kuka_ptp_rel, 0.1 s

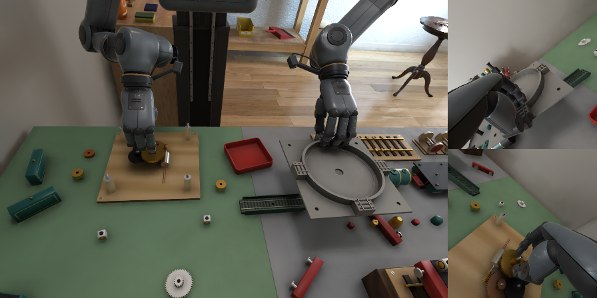R joints -8 26 -29 129 -4 -80 40, 454 -181 69, -1 -1 -100, 100 -6 -1, 10, tips 17 27 124, 25 65 125, 6 44 75, -13 40 67. L joints 44 88 -82 131 -2 -47 100, 519 226 124, 25 -1 -97, -97 7 -25, 20, tips 16 -26 123, 25 -62 125, 6 -62 125, -14 -67 121. Torso joints 687. Base. Camera 903 -113 510, -68 18 -71, 17 98 9

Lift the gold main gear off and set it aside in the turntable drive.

R: PTP_REL {A1 -0.08, A2 -0.05, A3 -0.10, A4 -0.57, A5 -0.15, A6 0.61, A7 0.08}
R: GRIP(2.0)
L: GRIP(4.8)
